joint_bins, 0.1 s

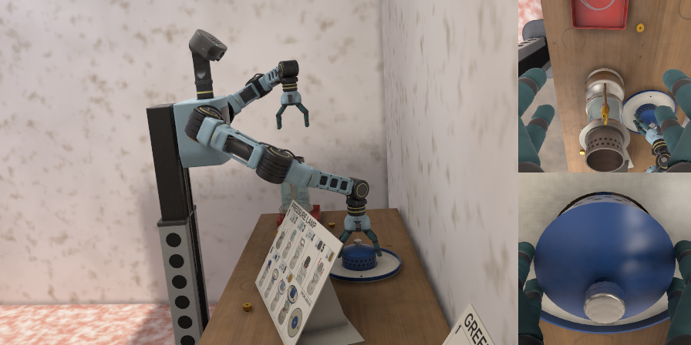R joints 60 29 -85 57 -108 68 36, 546 -222 792, 0 0 -100, -100 10 0, 112, tips 18 -66 131, 19 66 131, -19 66 131, -19 -66 131. L joints 118 55 -90 122 -65 100 63, 366 177 1191, 1 0 -100, 100 -9 1, 96, tips 19 56 131, 19 -56 131, -19 -56 131, -19 56 131. Torso joints 774. Base. Camera 342 -1699 1414, -7 97 -21, 99 5 -9

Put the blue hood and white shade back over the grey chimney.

128 128 128 128 128 128 128 239 128 128 128 128 128 128 128 128 128 128 128 128 128 128 128 128 128 128 128 220 128 128 128 128 128 128 128 128 128 128 128 128 128 128 128 128
